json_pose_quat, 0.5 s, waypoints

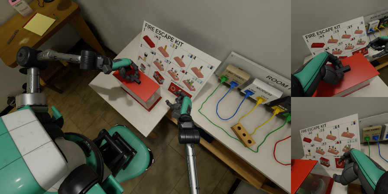R 558 -142 137, 6 79 -61, 100 -7 1, 27, tips 15 18 124, 15 76 126, 6 44 74, -10 40 66, -21 39 59. L 505 54 196, -3 -41 -91, -100 2 2, 11, tips 15 -35 123, 23 -60 125, 6 -61 124, -10 -43 56, -22 -42 51. Base. Camera 369 -243 754, 16 31 -94, 66 -74 -13
{"right": {"position": [0.558, -0.142, 0.137], "rotation": [0.299, -0.654, -0.615, -0.324], "gripper": 0.027, "thumb": [0.015, 0.018, 0.124], "index": [0.015, 0.076, 0.126], "middle": [0.006, 0.044, 0.074], "ring": [-0.010, 0.040, 0.066], "little": [-0.021, 0.039, 0.059]}, "left": {"position": [0.505, 0.054, 0.196], "rotation": [0.158, 0.686, -0.697, 0.141], "gripper": 0.011, "thumb": [0.015, -0.035, 0.123], "index": [0.023, -0.060, 0.125], "middle": [0.006, -0.061, 0.124], "ring": [-0.010, -0.043, 0.056], "little": [-0.022, -0.042, 0.051]}, "base": [0.000, 0.000, 0.000]}

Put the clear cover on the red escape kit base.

{"right": {"position": [0.558, -0.143, 0.137], "rotation": [0.296, -0.655, -0.614, -0.325], "middle": [0.006, 0.044, 0.075], "ring": [-0.010, 0.041, 0.066], "little": [-0.021, 0.040, 0.058]}, "left": {"position": [0.501, 0.054, 0.195], "rotation": [0.149, 0.684, -0.699, 0.150], "gripper": 0.000, "thumb": [0.018, -0.057, 0.114], "index": [0.021, -0.049, 0.120], "middle": [0.005, -0.050, 0.120], "little": [-0.021, -0.040, 0.052]}, "base": [0.000, -0.001, 0.000]}
